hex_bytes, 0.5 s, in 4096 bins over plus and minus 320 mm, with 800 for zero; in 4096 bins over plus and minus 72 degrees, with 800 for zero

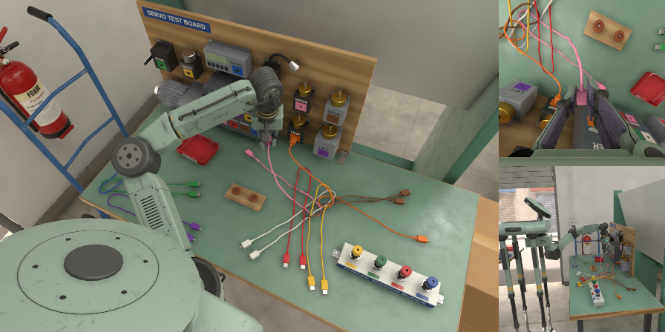R 7 823 652, 1 100 9, -100 0 10, 17. Base. Camera 1008, -5 83 56, 100 6 0

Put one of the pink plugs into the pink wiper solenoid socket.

6FA67F6C982B808A1EFFD800800800
